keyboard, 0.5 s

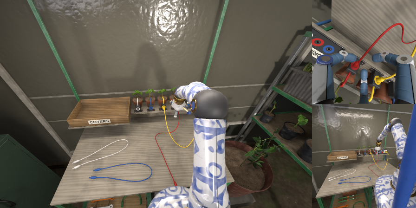R 156 583 663, 8 90 42, -98 15 -14, 40, tips 0 -28 133, 25 14 133, -24 14 133. Base. Camera 795, 0 62 79, 100 0 0

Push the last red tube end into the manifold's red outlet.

> r20 s66 k1 e14 j1
